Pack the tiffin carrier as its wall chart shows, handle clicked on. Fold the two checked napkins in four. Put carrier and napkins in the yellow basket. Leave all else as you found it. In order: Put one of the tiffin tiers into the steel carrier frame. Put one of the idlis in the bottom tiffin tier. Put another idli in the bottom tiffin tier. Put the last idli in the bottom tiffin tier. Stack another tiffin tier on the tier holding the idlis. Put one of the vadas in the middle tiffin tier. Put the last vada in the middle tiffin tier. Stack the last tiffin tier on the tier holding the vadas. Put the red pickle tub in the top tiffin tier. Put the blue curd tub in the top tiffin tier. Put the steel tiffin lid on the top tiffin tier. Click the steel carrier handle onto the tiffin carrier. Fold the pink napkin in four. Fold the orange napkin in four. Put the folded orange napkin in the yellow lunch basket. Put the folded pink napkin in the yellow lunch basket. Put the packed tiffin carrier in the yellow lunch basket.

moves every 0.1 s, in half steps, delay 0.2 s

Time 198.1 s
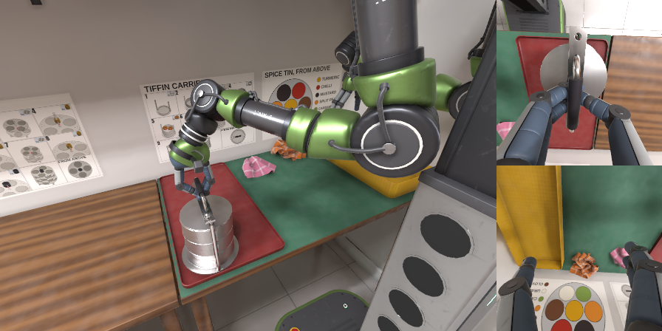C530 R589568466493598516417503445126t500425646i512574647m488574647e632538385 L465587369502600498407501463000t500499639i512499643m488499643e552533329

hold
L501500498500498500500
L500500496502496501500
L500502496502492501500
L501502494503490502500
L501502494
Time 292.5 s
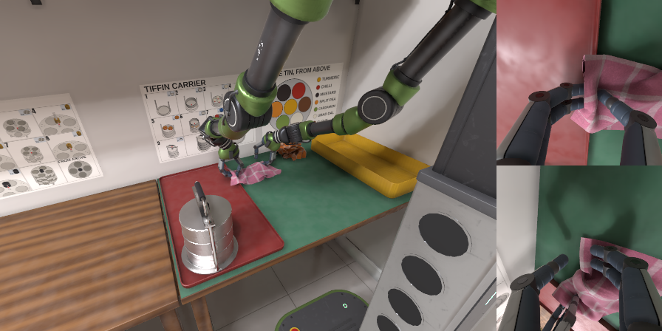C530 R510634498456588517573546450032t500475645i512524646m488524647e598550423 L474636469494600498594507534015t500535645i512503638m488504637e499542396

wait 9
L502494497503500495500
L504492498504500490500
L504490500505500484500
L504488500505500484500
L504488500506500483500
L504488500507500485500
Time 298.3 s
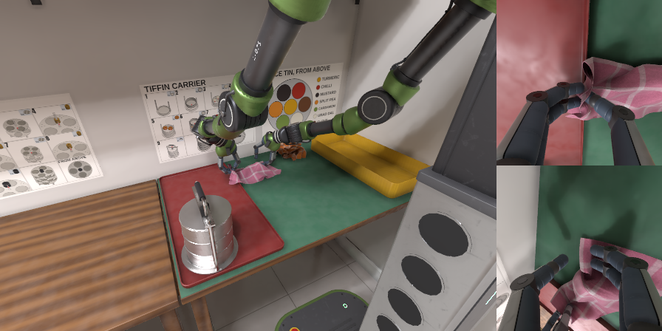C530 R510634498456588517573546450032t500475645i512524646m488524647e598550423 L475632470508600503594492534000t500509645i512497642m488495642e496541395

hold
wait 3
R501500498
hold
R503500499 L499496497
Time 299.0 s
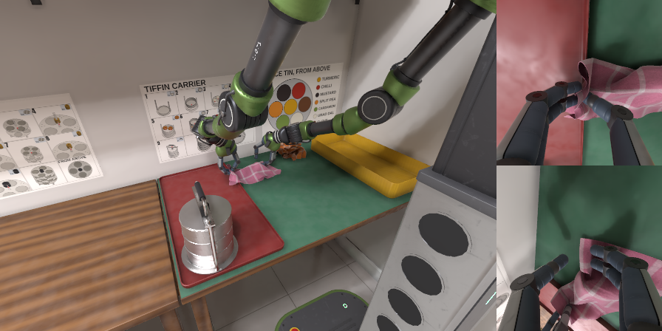C530 R510634498456588517573546450032t500475645i512524646m488524647e598550423 L475632470508600503594492534000t500506643i512495644m488494644e496541395

R504500498 L497496498
L492494498
L489494495
L487494494
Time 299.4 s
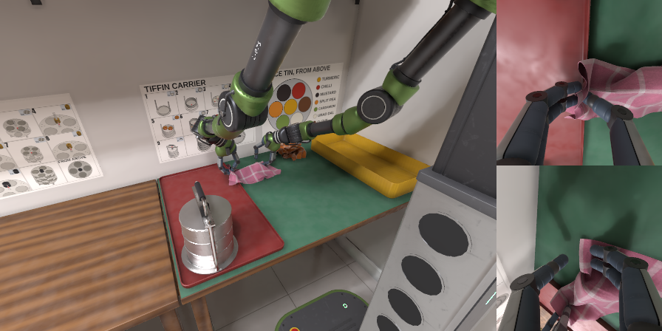C530 R510635498456588517573546450032t500475645i512524646m488524647e598550424 L475632470508600503594492534000t500506643i512495644m488494644e496541395

L487494494
L487492494
Ri500501501 L488492493
L490494494
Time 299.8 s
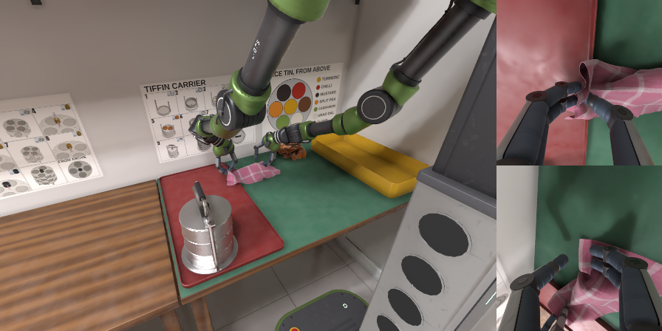C530 R510635498456588517573546450031t500475645i512523646m488524647e598550424 L472631469508600503594492534000t500506643i512495644m488494644e495540395

L489494495
L489494495
L487494494
Ri500502501
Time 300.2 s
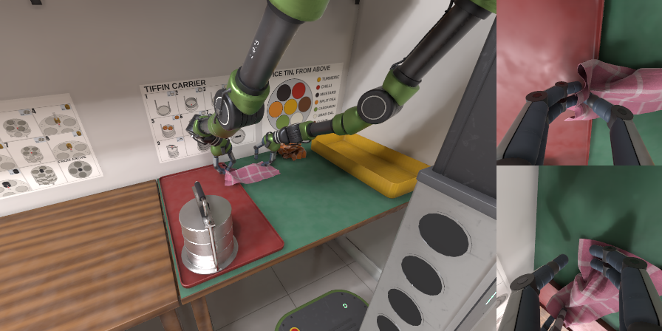C530 R510635498456588517573546450031t500475645i512523646m488524647e598550424 L470630468508600503594492534000t500506643i512495644m488494644e493540395

hold
hold
Ri500503501 L501496498
hold
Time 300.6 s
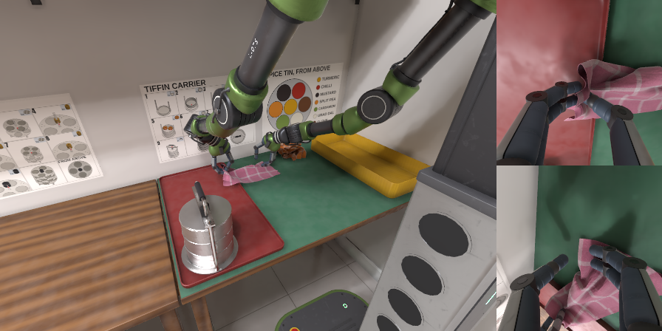C530 R510635498456588517573546450031t500475645i512523647m488524647e598550424 L469630468508600503594492534000t500506643i512495644m488494644e492539395

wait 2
L501498498
L497498498
Ri500504501 L492496498
L490496496
L490496496
L493498496
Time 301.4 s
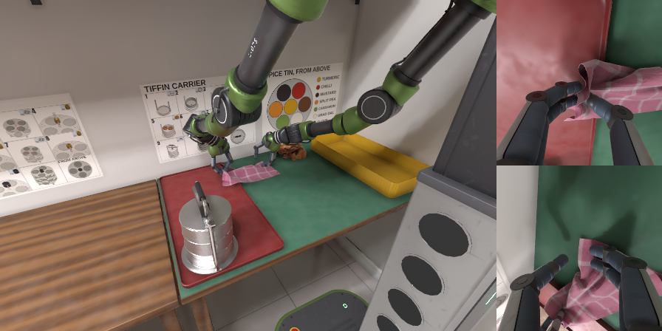C530 R510635498456588517573546450031t500475645i512523647m488524647e598550424 L468630468508600503594492534000t500506643i512495644m488494644e492539396

L493496496
L491496495
Ri500504501 L490496496
L490496496
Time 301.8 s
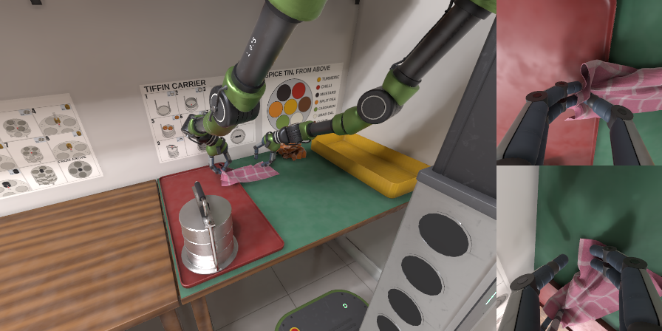C530 R510635498456588517573546450032t500475645i512524647m488524647e598550424 L466630468508600503594492534000t500506643i512495644m488494644e491538396

L492496498
hold
hold
hold
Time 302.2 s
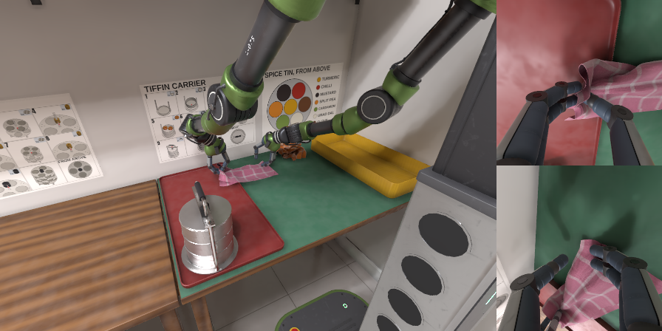C530 R510635498456588517573546450032t500475645i512524647m488524647e598550424 L464629467508600503594492534000t500506643i512495644m488494644e489537397

L502498497
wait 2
Ri500505501
R504496498
R505486499 L505494499
R511472497 L509490501
R519454495 L515482502
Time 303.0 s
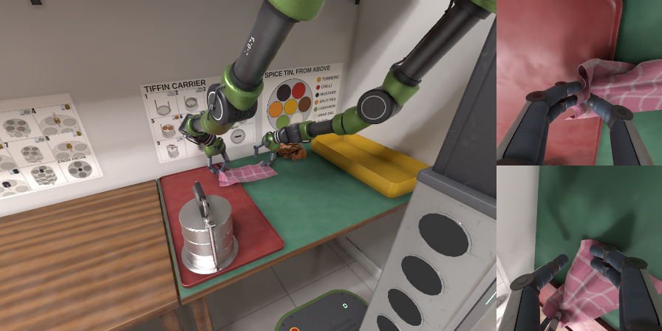C530 R510634498456588517573546450032t500475645i512524647m488524647e598550424 L464629467508600503594492534000t500506643i512495644m488494644e489537397

R527444493i500498499 L520476505
R541446490500496496500i500496499 L523472505499498502500
R552452487502494492500 L522472506500498504500
R561462488502492489500 L522474506499498506500
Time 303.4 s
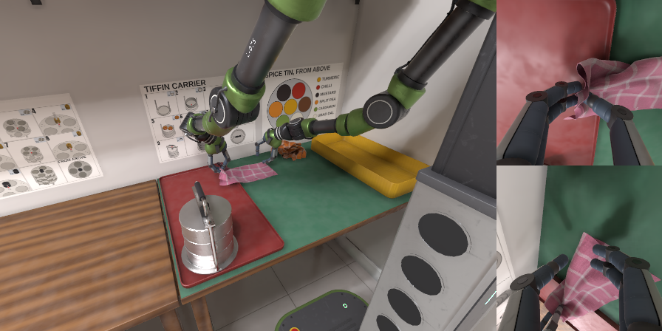C530 R512629497456588517573546450034t500475645i512528647m488524647e602553419 L465627468508600503594492534000t500506643i512495644m488494644e491539395

R565468486503492488500 L524474507499498506500
R565470486503490488500 L524474507497498505500
R566472484503490488500 L525472508497498505500
R566472484503490488500 L525472508497498505500
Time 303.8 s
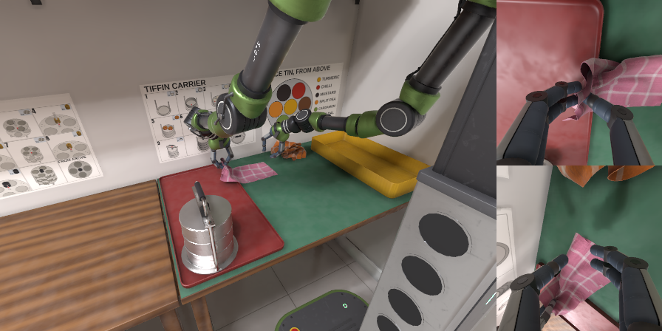C530 R521622495460590516577543453032t500475645i512524647m488524647e610556413 L469623469505600502594495535000t500506643i512495644m488494644e495542393

R566472484502490489500 L525474508499496506500
R565472486502490489500 L528476508499496506500
R565476486502490489500 L530476512499498506500
R567478487500490488500 L540474515498498508500
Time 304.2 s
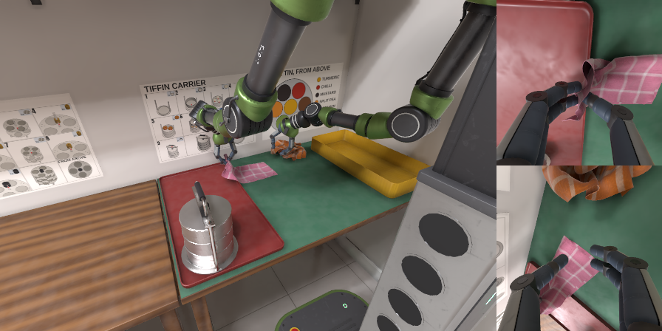C530 R532618493465593516583538459032t500475645i512524647m488524647e616558407 L473619471502600500593498536000t500506643i512495644m488494644e499545391

R567482487500488488500 L550476519496498510500
R568484488499488490500 L555478522495496511500
R568486488501488491500 L558480524494496513500
R568486488501488491500 L561480523494496513500
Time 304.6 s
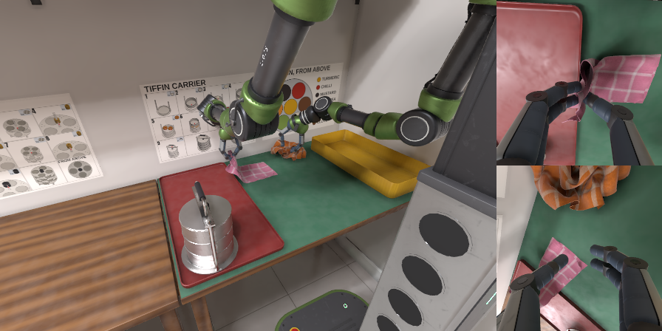C530 R543614491470594514587533464032t500475645i512524647m488524647e620560403 L478615473498600499593503538000t500506643i512495644m488494644e503546391

R567486487501488491500 L559482522497496512500
R557488491500488493500 L550484519498498511500
R542492493500492493500 L537488513498498508500
R524494496
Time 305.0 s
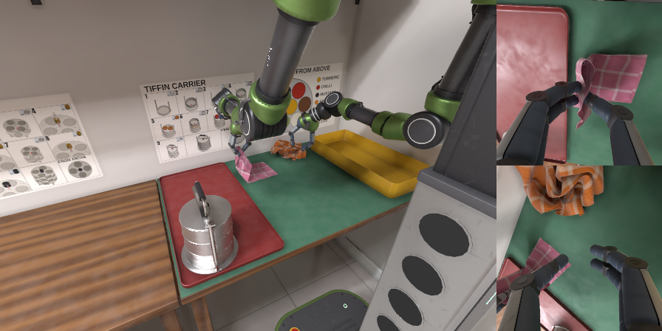C530 R554612489474596513591529470032t500475645i512524647m488524647e623560399 L488612477490599496591510539000t500506643i512495644m488494644e508547392

R511496497499498497500 L510496504
R504498498
hold
hold
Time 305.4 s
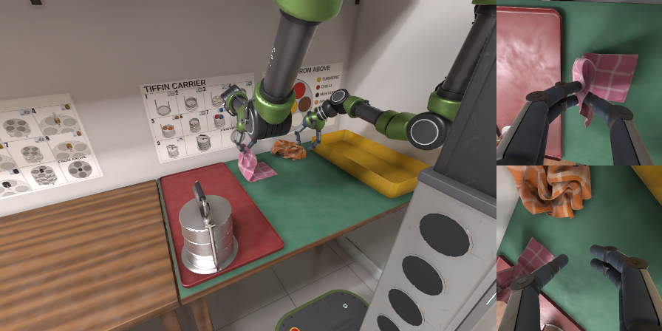C530 R559611488476596512593526473032t500475645i512524647m488524647e624560398 L492611479487599495590514540000t500506643i512495644m488494644e511547393

hold
hold
R499500497
L499500497
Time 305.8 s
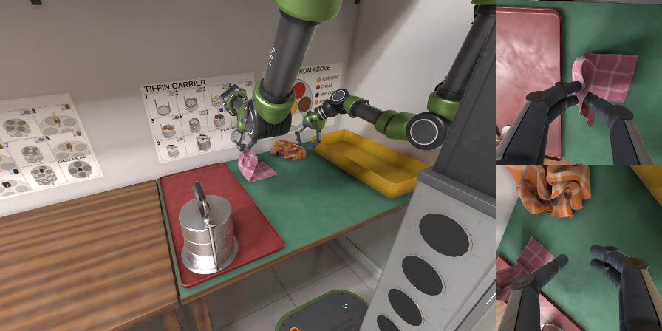C530 R560611488477597511593526474032t500475645i512524647m488524647e624560398 L492611479487599495591514540000t500506643i512495644m488494644e511547393

hold
hold
L499498497
hold
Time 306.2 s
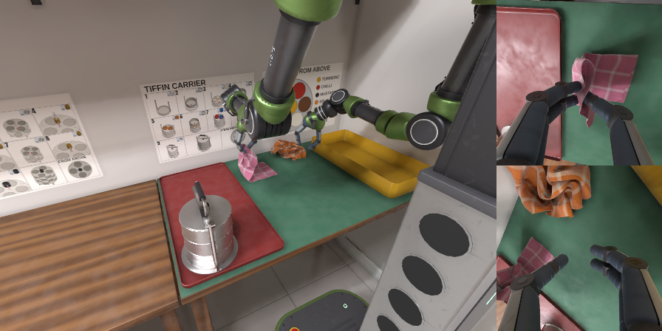C530 R559611488477597511593526474032t500475645i512524647m488524647e624560398 L492611479487599495591514540000t500506643i512495644m488494644e511547393

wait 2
L509504501501500505500
L520508505500502512500
L531514510500504519500
L540518515500504523500
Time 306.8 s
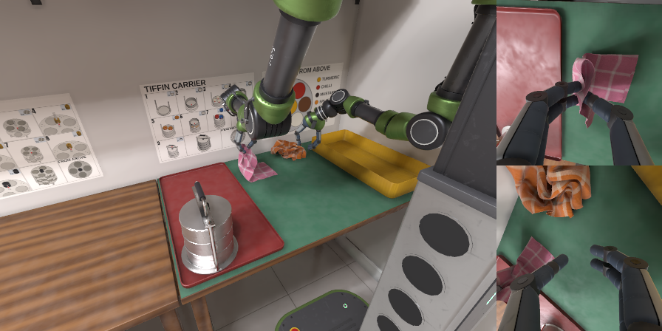C530 R559611488477597511593526474032t500475645i512524647m488524647e624560398 L492611479486599495590514540000t500506643i512495644m488494644e511547393

L543522517500504526500
L545522518500504526500
L545524518502504527500
L543524517500504526500
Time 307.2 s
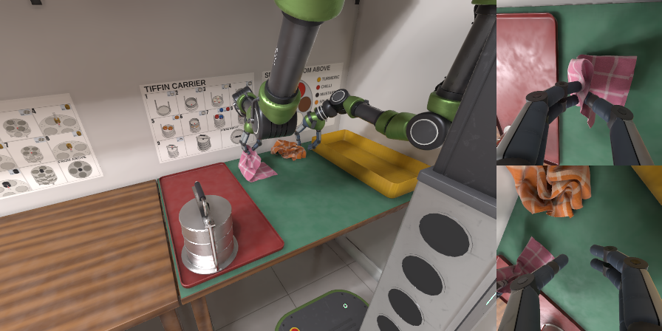C530 R559611488477597511593526474032t500475645i512524647m488524647e624560398 L498614482475597495589525538000t500506643i512495644m488494644e515547394

L543528514501502522500
L540528515500502516500
L538532514500500512500
L536532515500500507500
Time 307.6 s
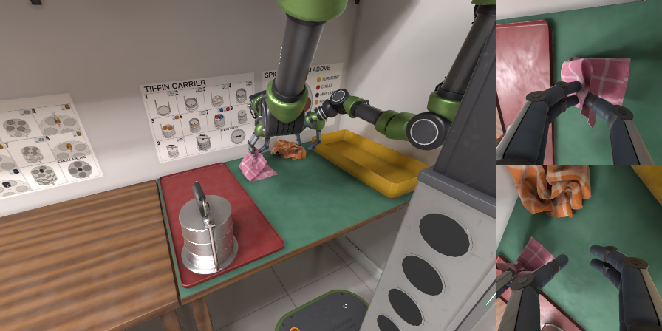C530 R559611488477597511593526474032t500475645i512524647m488524647e624560398 L504618485461592495585538537000t500506643i512495644m488494644e521546396

L535536512500500507500
L533536511500500507500
L528540508
L520542505
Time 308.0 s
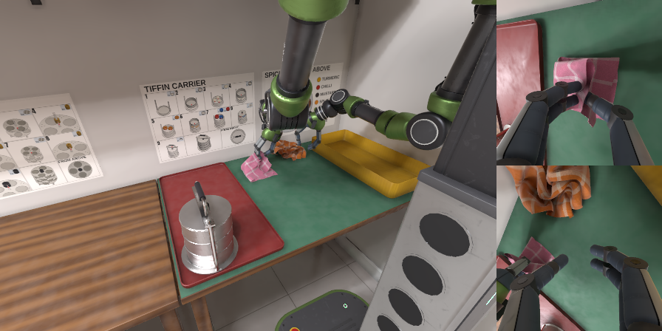C530 R559611488477597511593526474032t500475645i512524647m488524647e624560398 L510624488455589495583543536000t500506643i512495644m488494644e524544400

L512536503
L506526501
L503514499
hold
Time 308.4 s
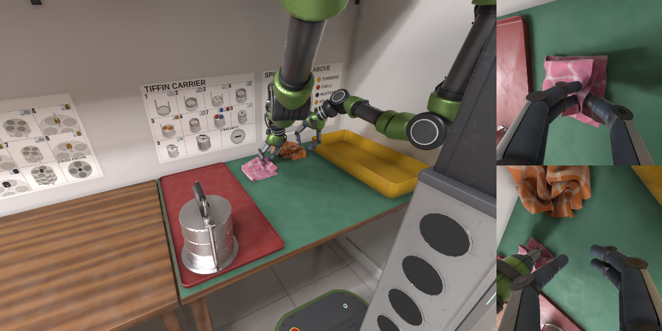C530 R559611488476597511593526474032t500475645i512524647m488524647e624560398 L514631489453588495581545536000t500506643i512495644m488494644e526540406

hold
hold
hold
L501498498t500487493i500507497m500507497
L504498498t500501498i500495500m500496500
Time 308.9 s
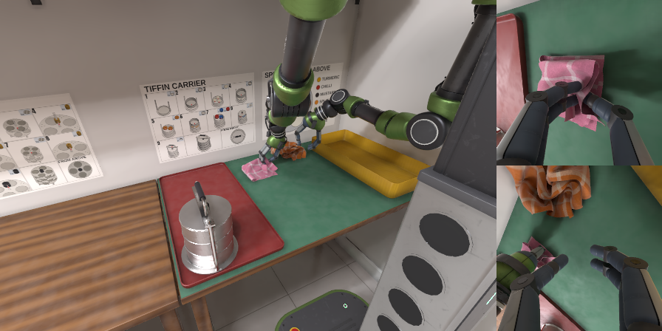C530 R559611488476597511593526474032t500475645i512524647m488524647e624560398 L515633489453588495581545536000t500506643i512495644m488494644e526538407

L505498499t500517502i500482503m500483503
L505496499t500523502i500478503m500479503
L505496499t500522502i500480502m500482502
L505496499t500512501i500490501
Lt500504500m500496500
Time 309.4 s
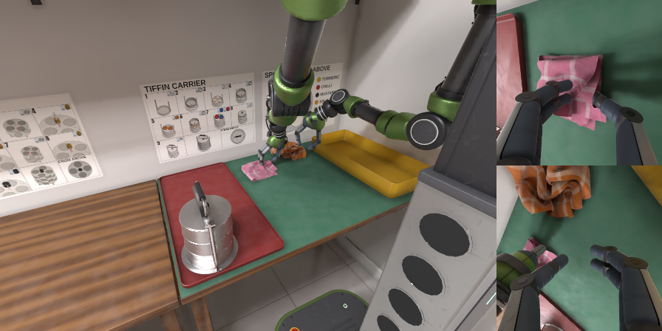C530 R559611488476597511593526474032t500475645i512524647m488524647e624560398 L515633489453588495581545536027t500522645i512479646m488478646e527538408

hold
hold
hold
hold
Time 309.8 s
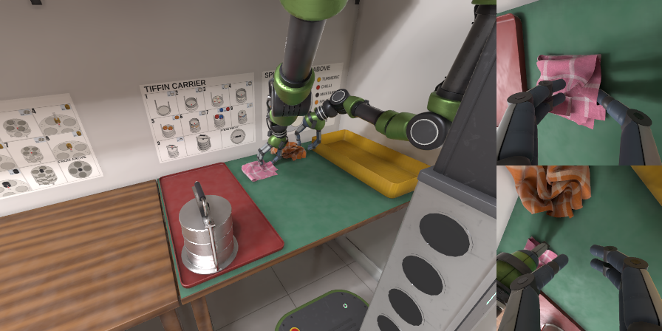C530 R559611488476597511593526474032t500475645i512524647m488524647e624560398 L516633490453588495581545536040t500529645i512472647m488472647e527538408

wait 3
L511492502
L520482505501500498500
L517462503502498489500
L507444497504496479500
L492434486506494471500
L481436477508494467500
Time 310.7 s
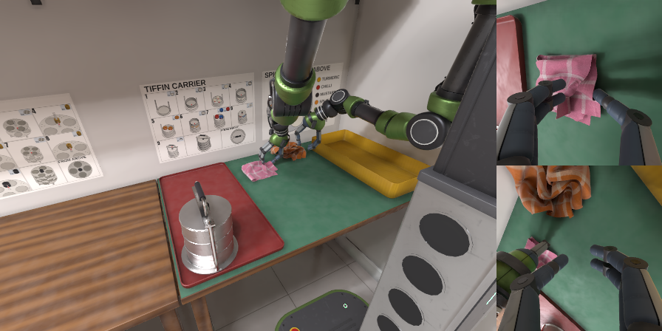C530 R559611488476597511593526474032t500475645i512524647m488524647e624560398 L518630491455589495582544537040t500529645i512472647m488472647e528538407

L464452466509492466500
L452472456511490467500
L443486451511490467500
L441494447511488467500
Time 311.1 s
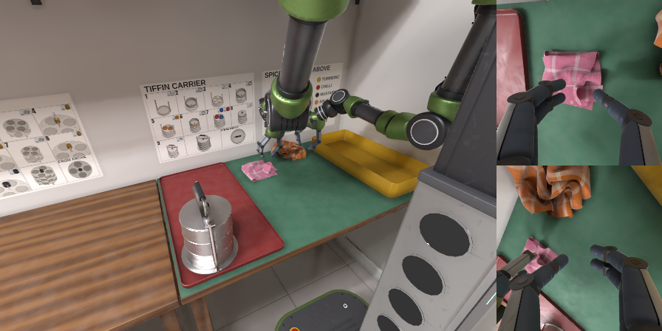C530 R559611488476597511593526474032t500475645i512524647m488524647e624560398 L516621488471596498587527541040t500529645i512472647m488472647e523546397

L441496447514488466500
L439496446514488466500
L439496446513488468500
L442496448513488468500
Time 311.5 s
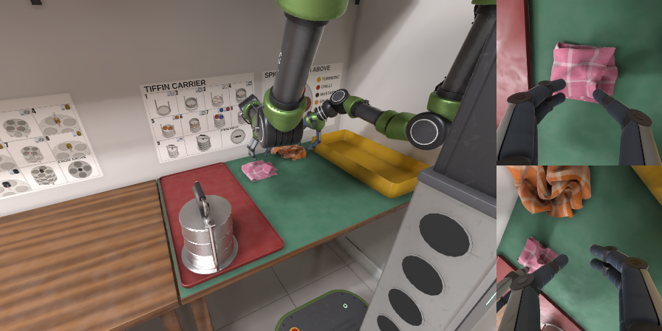C530 R559611488476597511593526474032t500475645i512524647m488524647e624560398 L507619480490599503587507548040t500529645i512472647m488472647e517551386

L453498457509490473500
L466498467507492481500
L481498481505496489500
L492498490
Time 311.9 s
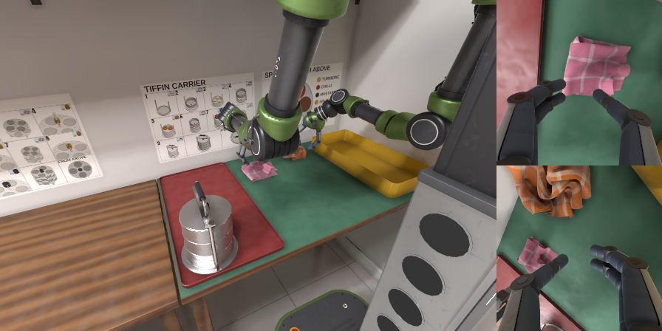C530 R559611488476597511593526474032t500475645i512524647m488524647e624560398 L498619472508599510584488553040t500529645i512472647m488472647e513554378

hold
hold
hold
R484502500497504505500 L496494488500496500500
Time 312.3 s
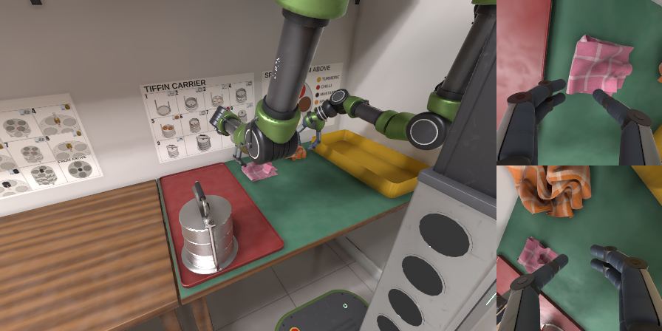C530 R559611488477597511593526474032t500475645i512524647m488524647e624560398 L496619470513598512582482555040t500529645i512472647m488472647e512555376

R465508500493508512500 L491490476501490498500
R443512501487514520500 L486482461502484497500
R429516501483520527500 L484478453503480495500
R420518500482522529500 L483474447504478493500
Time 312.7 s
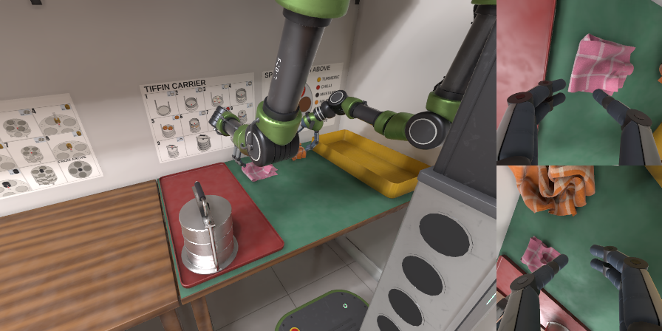C530 R556612488473596510591528471032t500475645i512524647m488524647e624560399 L495618468513598513580482557040t500529645i512472647m488472647e512555375

R417518498481522531500 L482474445504476493500
R416518500483522532500 L482476445506476494500
R416518500483522532500 L485478444506476494500
R413516501487518525500 L490482447506478494500
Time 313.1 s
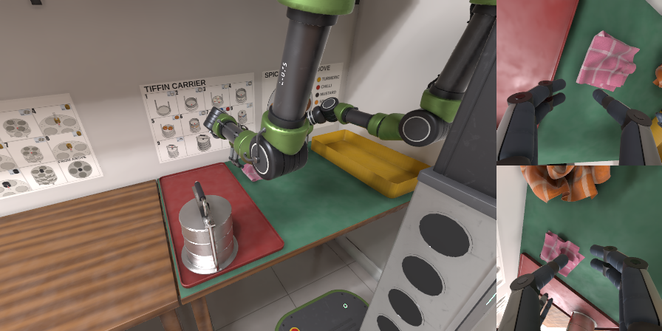C530 R542615489459591504581539457032t500475645i512524647m488524647e621560403 L492614460514597517572478566040t500529645i512472647m488472647e515558365

R411514500 L497486451506482494500
R407512499496506507500 L505492454505484496500
R407510499 L507496455505486496500
R405508498 L511498455505486496500
